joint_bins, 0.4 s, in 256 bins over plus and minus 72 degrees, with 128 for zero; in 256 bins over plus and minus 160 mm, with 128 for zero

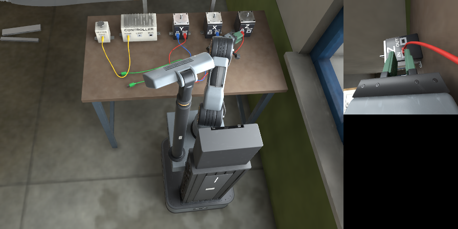R joints 13 36 112 -128 66 65, 566 -260 911, 50 -86 -4, -2 3 -100, 21. Torso joints 386. Base. Camera -526 281 2163, 45 -7 -89, -11 -99 3

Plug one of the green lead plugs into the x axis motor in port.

122 89 158 126 96 131 91 128 128 128 128
